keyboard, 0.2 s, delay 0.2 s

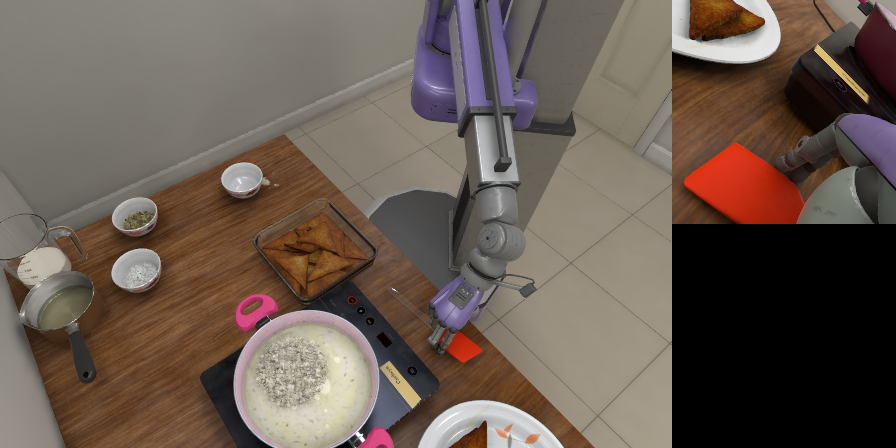R 235 915 434, 0 100 0, -72 0 -69, 70, tips 15 5 122, 24 90 123, 6 90 123, -9 32 78, -18 32 70. Camera 929, 0 78 62, 100 0 0

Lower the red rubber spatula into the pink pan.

> x10 thumb -1 2 0 index 0 -3 0 middle 0 -3 0
